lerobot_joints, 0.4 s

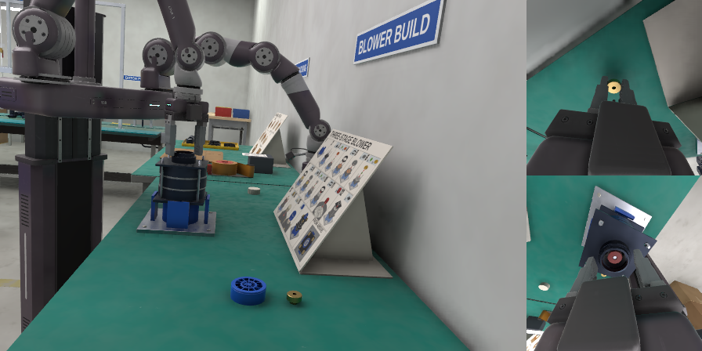R joints -35 18 34 106 0 22 55, 335 0 188, 0 -1 -100, -35 -94 1, 68. L joints 25 77 5 62 0 36 -29, 519 408 31, 0 0 -100, -6 -100 0, 24. Torso joints 807. Base. Camera 989 -755 326, -48 86 -18, 86 50 9
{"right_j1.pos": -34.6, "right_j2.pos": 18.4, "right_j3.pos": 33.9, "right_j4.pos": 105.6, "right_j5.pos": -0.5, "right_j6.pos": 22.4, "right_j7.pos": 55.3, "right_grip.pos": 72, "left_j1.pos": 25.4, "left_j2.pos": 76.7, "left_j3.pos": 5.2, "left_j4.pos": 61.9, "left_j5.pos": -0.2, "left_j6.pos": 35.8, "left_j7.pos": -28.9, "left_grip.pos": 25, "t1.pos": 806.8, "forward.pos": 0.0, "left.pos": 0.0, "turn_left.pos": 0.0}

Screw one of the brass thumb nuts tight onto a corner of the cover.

{"right_j1.pos": -25.8, "right_j2.pos": 13.8, "right_j3.pos": 32.6, "right_j4.pos": 108.6, "right_j5.pos": -0.4, "right_j6.pos": 25.4, "right_j7.pos": 44.1, "right_grip.pos": 46, "left_j1.pos": 23.5, "left_j2.pos": 59.7, "left_j3.pos": 7.4, "left_j4.pos": 75.7, "left_j5.pos": -0.3, "left_j6.pos": 37.3, "left_j7.pos": -20.1, "left_grip.pos": 15, "t1.pos": 806.7, "forward.pos": 0.0, "left.pos": 0.0, "turn_left.pos": 0.0}
